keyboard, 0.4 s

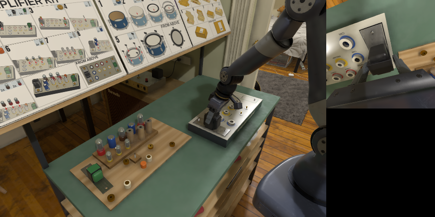R 211 542 772, -19 97 16, -65 0 -76, 68. Base. Camera 647, -1 54 84, 100 2 0

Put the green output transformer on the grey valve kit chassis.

> d2 r39 s4 k2 q2 l3
